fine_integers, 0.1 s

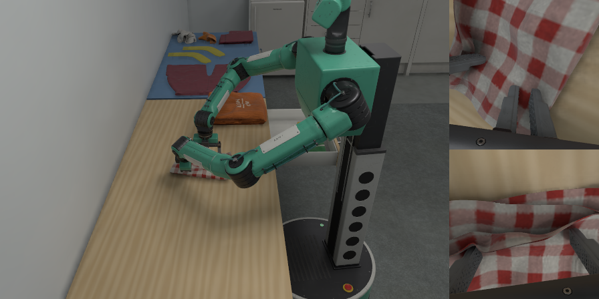R 534 -203 807, 0 1 -100, -99 13 0, 106. L 622 -123 816, -6 -49 -87, 10 86 -50, 14. Base. Camera 566 1330 1896, -6 -82 -57, -100 10 -3
53393,-20349,80652,-20754,23571,113,10619,62196,-12322,81621,-1757,-29993,7966,1366,0,0,0

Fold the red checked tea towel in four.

53381,-20324,80662,-20755,23580,101,10621,62400,-12515,80598,-1752,-30057,7982,1365,2,0,-1
